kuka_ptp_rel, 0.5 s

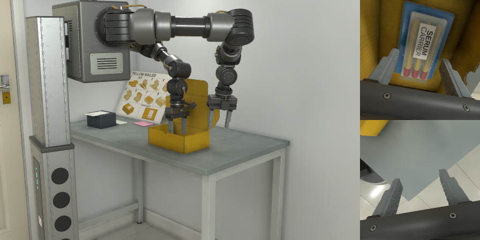R joints 92 28 -117 98 -56 4 86, 512 -177 146, -4 17 -98, 96 -28 -8, 60. L joints 79 10 -114 91 -64 -11 95, 470 85 63, 0 -1 -100, -97 -24 0, 66. Torso joints 827. Base. Camera -463 -1555 525, 49 85 -21, 87 -50 0

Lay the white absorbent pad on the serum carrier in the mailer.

R: PTP_REL {A1 -0.06, A2 -0.08, A3 -0.02, A4 -0.14, A5 0.02, A6 0.03, A7 -0.04}
L: PTP_REL {A1 4.78, A2 16.29, A3 1.22, A4 18.55, A5 -3.47, A6 -1.72, A7 1.08}
L: GRIP(69.4)
